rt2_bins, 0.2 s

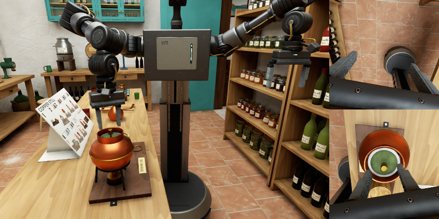R 583 -254 260, 0 -1 -100, 48 -88 1, 54. L 498 390 386, 0 0 -100, 0 -100 0, 110. Base. Camera 1243 -42 542, -95 -2 -33, -2 100 -1

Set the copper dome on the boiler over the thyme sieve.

0 105 116 133 128 128 128 131 128 128 128 128 128 128 0 128 128 128
